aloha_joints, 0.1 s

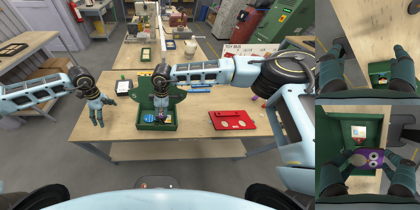R joints 103 18 -108 97 -79 75 75, 439 -14 997, 0 0 -100, -100 0 0, 66, tips 19 -40 131, 19 42 131, -19 42 131, -19 -40 131. L joints 96 66 -101 115 -91 84 35, 432 269 991, 0 0 -100, 97 -23 0, 112, tips 19 66 131, 19 -66 131, -19 -66 131, -19 66 131. Torso joints 750. Base. Head 0 52. Camera 130 4 1444, 62 0 -79, 0 -100 0
[1.669, 1.146, -1.764, 2.001, -1.582, 1.459, 0.620, 1.00, 0.019, 0.066, 0.131, 0.019, -0.066, 0.131, -0.019, -0.066, 0.131, -0.019, 0.066, 0.131, 1.794, 0.317, -1.878, 1.692, -1.387, 1.315, 1.317, 0.59, 0.019, -0.040, 0.131, 0.019, 0.042, 0.131, -0.019, 0.042, 0.131, -0.019, -0.040, 0.131, 0.750, 0.000, 0.000, 0.000, -0.002, 0.902]

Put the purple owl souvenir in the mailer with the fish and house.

[1.670, 1.144, -1.764, 2.004, -1.583, 1.460, 0.624, 1.00, 0.019, 0.066, 0.131, 0.019, -0.066, 0.131, -0.019, -0.066, 0.131, -0.019, 0.066, 0.131, 1.795, 0.322, -1.878, 1.697, -1.388, 1.314, 1.317, 0.46, 0.019, -0.026, 0.130, 0.021, 0.021, 0.129, -0.017, 0.020, 0.129, -0.017, -0.020, 0.128, 0.750, 0.003, 0.015, -0.015, -0.003, 0.902]
